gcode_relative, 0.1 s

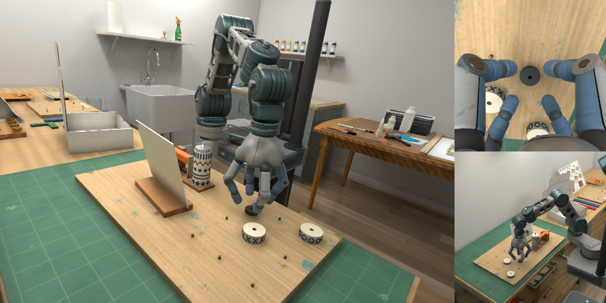R 425 323 65, 0 0 -100, -78 62 0, 55, tips 0 -37 158, 37 0 157, 0 37 157, -37 0 157. Base. Camera 889 626 374, -71 -61 -34, -68 73 10

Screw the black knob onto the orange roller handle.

G91 G1 X-0.1 Y0.3 Z-4.3 A0.0 B0.0 C0.0 S49.3
M100 (thumb) 0.0 4.9 0.0
M100 (index) -5.1 0.0 -0.1
M100 (middle) 0.0 -5.9 0.1
M100 (ring) 6.0 0.0 -0.1
